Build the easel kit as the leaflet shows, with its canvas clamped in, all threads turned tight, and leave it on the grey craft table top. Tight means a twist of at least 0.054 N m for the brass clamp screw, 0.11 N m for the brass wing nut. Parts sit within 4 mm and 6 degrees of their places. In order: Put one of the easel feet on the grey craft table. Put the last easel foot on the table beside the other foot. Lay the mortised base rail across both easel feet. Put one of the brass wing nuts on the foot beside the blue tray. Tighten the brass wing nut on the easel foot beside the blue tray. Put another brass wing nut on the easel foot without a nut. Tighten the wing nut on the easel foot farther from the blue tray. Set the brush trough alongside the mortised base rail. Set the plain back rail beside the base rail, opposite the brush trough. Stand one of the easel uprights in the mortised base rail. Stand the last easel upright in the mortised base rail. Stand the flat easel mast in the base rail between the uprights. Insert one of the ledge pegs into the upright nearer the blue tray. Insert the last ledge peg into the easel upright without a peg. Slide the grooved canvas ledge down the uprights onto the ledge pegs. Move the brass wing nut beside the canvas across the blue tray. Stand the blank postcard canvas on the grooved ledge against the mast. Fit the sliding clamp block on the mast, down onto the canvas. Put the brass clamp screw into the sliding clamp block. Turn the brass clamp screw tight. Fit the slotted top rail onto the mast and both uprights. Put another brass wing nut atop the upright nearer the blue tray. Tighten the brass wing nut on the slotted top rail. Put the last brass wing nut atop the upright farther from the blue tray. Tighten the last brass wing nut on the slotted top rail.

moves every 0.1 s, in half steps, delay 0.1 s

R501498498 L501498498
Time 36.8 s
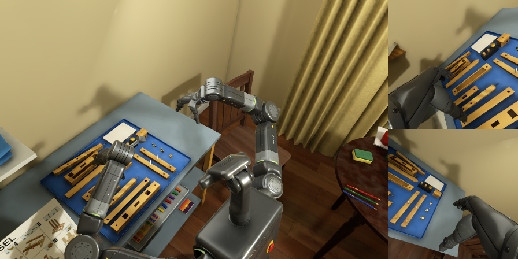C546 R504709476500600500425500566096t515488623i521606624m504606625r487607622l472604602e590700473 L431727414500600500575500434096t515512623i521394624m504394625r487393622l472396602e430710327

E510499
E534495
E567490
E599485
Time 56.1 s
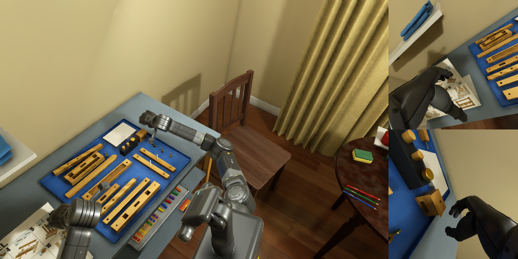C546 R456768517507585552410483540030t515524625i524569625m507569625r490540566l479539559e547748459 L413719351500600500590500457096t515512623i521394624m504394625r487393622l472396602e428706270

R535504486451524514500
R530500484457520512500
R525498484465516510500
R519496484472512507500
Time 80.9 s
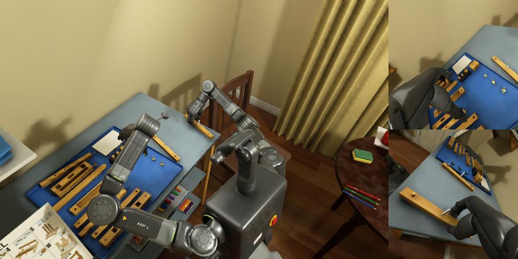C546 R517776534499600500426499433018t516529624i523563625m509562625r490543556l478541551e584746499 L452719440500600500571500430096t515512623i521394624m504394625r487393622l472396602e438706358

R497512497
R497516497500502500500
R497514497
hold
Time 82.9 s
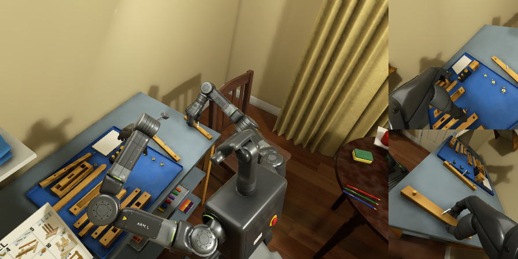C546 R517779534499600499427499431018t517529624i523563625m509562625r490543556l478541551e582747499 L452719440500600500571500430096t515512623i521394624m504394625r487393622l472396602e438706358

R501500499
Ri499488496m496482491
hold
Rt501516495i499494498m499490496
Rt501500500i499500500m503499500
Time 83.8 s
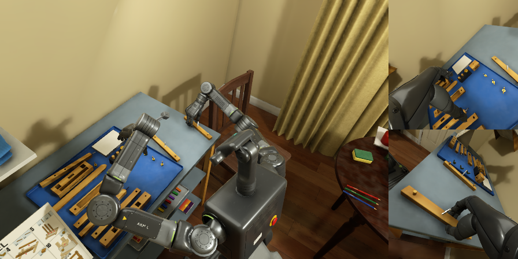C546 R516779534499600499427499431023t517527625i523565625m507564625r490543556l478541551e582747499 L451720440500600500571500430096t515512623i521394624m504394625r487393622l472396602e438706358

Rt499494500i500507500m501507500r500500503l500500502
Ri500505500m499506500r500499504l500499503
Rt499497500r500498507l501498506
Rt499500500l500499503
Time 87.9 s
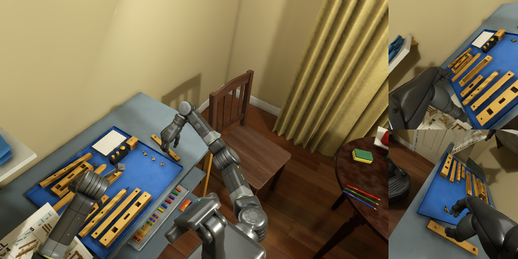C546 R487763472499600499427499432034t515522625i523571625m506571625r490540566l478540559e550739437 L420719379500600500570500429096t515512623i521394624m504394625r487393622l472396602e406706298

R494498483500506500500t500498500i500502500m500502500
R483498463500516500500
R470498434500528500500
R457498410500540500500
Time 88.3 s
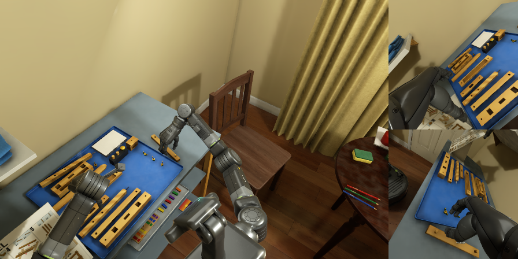C546 R485763469499600499423499436037t515521625i523572625m506572625r490540566l478540559e552742437 L420719379500600500570500429096t515512623i521394624m504394625r487393622l472396602e406706298

R450498392500548500500
R445498385500550500500
R444500383500550500500
R444500383499550501500
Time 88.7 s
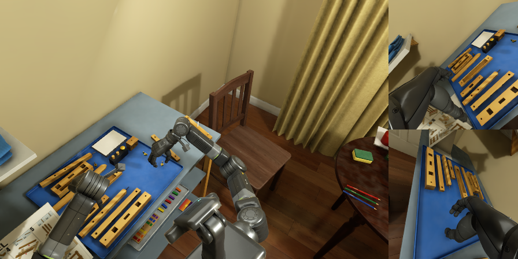C546 R474764447500600500406500466038t515520625i523573625m506573625r490540566l478540559e559752435 L420719379500600500570500429096t515512623i521394624m504394625r487393622l472396602e406706298

R445500385499552501500
R444498383499552501500
R444498383497552500500
R445498385499552499500
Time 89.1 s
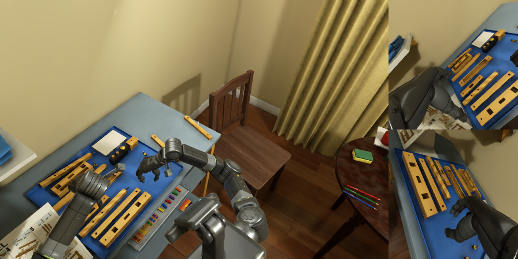C546 R463764424499600500400499501038t515520625i523573625m506573625r490540566l478540559e554756433 L420719379500600500570500429096t515512623i521394624m504394625r487393622l472396602e406706298

R444500383500552500500
R445500385500552500500
R448500390500550500500e388490457
R451498396500546500500e395466461
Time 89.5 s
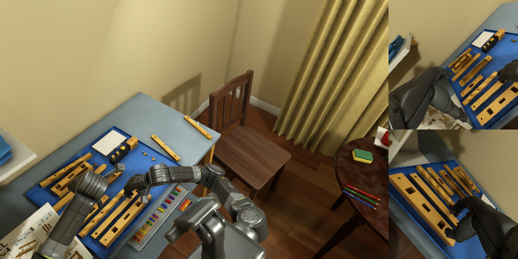C546 R451764401500600500407500536038t515520625i523573625m506573625r490540566l478540559e535757428 L420720379500600500570500429096t515512623i521394624m504394625r487393622l472396602e406706298

R464498423500536500500e423456472
R477498449499524501500e449458483
R490498476499512501500e476476493
hold
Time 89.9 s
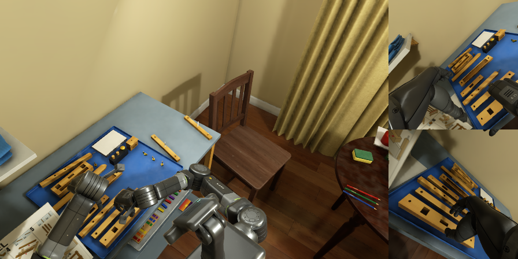C546 R445764387500600500416500555038t515520625i523573625m506573625r490540566l478540559e518750422 L420719379500600500570500429096t515512623i521394624m504394625r487393622l472396602e406706298

hold
R503498500500500500500
R503498500
R503512500e507496504
R506536503e519496513
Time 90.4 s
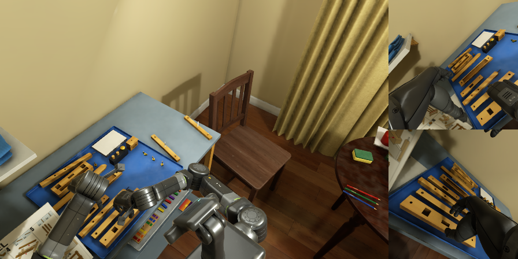C546 R444765386500600500417500556038t515520625i523573625m506573625r490540566l478540559e517749422 L420719379500600500570500429096t515512623i521394624m504394625r487393622l472396602e406706298

R506550503500500500500e520506511
R504552501
R503534500
R503516500
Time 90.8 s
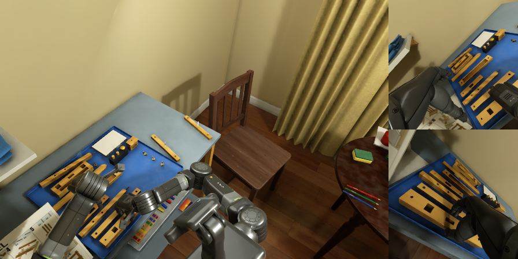C546 R444772387500600500417500556038t515520625i523573625m506573625r490540566l478540559e520750423 L420720379500600500570500429096t515512623i521394624m504394625r487393622l472396602e406706298

R501502499500500500500
hold
hold
hold
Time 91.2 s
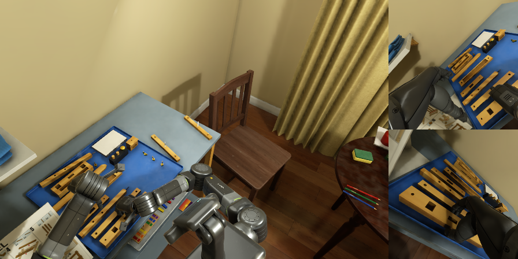C546 R444776387500600500417500556038t515520625i523573625m506573625r490540566l478540559e521752423 L420719379500600500570500429096t515512623i521394624m504394625r487393622l472396602e406706298

hold
R503498500
R504498501
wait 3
Rt500506500i500496500m500495500
hold
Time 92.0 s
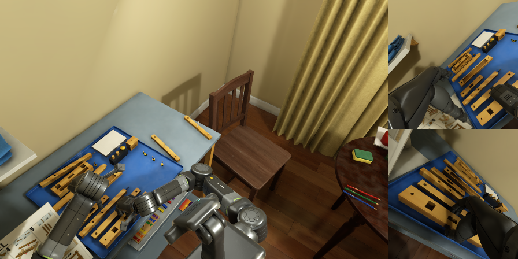C546 R445776387500600500417500556038t515520625i523573625m506573625r490540566l478540559e521752423 L420720379500600500570500429096t515512623i521394624m504394625r487393622l472396602e406706298

Rt500506500i500496500m500495500
Rt500507499i500498500m500497499
Rt501519495i499493498m500492497r500501498l501500498
Rt503530489i499487496m500487494r500500497
Rt503532489i499486496m499485494r500500497l501500497
Rt503531489i498484496m499483494r500500497
Ri498484496r500500497l500500498
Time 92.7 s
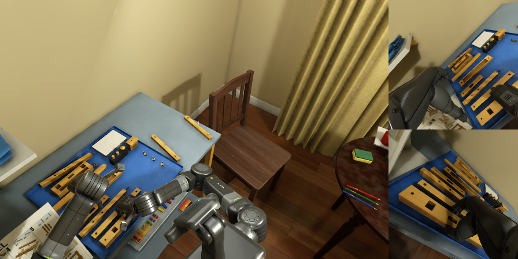C546 R445776387500600500417500556030t516525624i524570625m507570625r490540563l479540557e521752423 L420720379500600500570500429096t515512623i521394624m504394625r487393622l472396602e406706298

Rr500500497l500500498
Rr500500497l500500498
R503496500
R503488500r500501497l500501498
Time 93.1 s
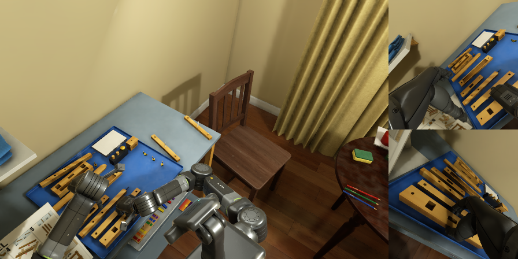C546 R445776387500600500417500556030t516525625i523570625m506570625r490540560l479540554e521752423 L420719379500600500570500429096t515512623i521394624m504394625r487393622l472396602e406706298

R501478501
R507460510
R513448524500502500500r500501499l500501498
R527450552500504500500
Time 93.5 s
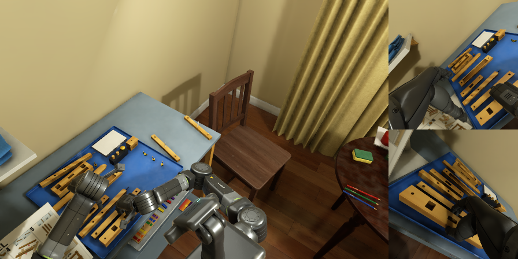C546 R445772388500600500417500556030t516525625i523570625m506570625r490541557l479541552e521750424 L420720379500600500570500429096t515512623i521394624m504394625r487393622l472396602e406706298

R539462580500504500500
R549476601500506500500m499484494r499501499e581486543
R552484610500506500500e591488542
R556486614500506500500
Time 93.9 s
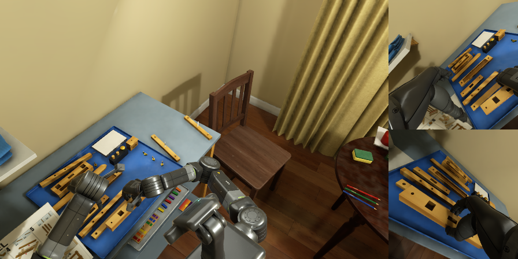C546 R451765402500600500419500559030t516525625i523570625m506570625r490542556l478542551e531746430 L420719379500600500570500429096t515512623i521394624m504394625r487393622l472396602e406706298

R555488613500506500500
R555488613500508500500
R553488611500506500500
R553486611500506500500
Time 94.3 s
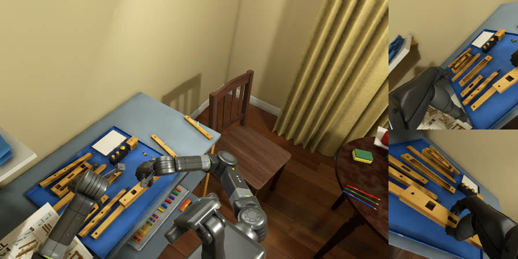C546 R462763425501600500422501562030t516525625i523570625m506570625r490542556l478542551e550745436 L420719379500600500570500429096t515512623i521394624m504394625r487393622l472396602e406706298

R553486611501506499500
R553488611503508500500e562484505
R553488611501508501500e557484502
R553486611500506500500e547486501
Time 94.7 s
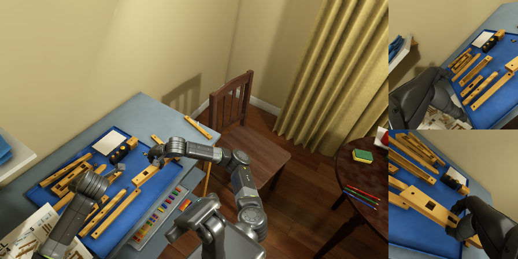C546 R473761448501600500425501566030t516525625i523570625m506570625r490542556l478542551e564743438 L420719379500600500570500429096t515512623i521394624m504394625r487393622l472396602e406706298

R552486610500506500500e534488500
R551488611500506500500e527488498
R552486613501508501500e520488500
R552486610503508500500e510488501
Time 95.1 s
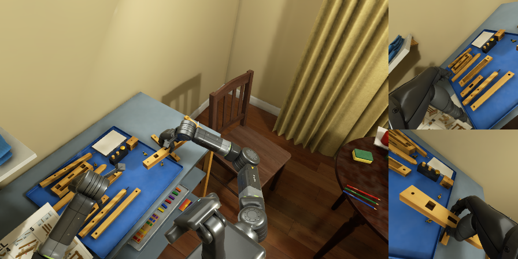C546 R483759471501600499428501569030t516525625i523570625m506570625r490542556l478542551e572740438 L420719379500600500570500429096t515512623i521394624m504394625r487393622l472396602e406706298

R553488611503508500500e500486503
R550486608500506500500t502531489m500484494r500501500
R549490601500506500500
R540500584
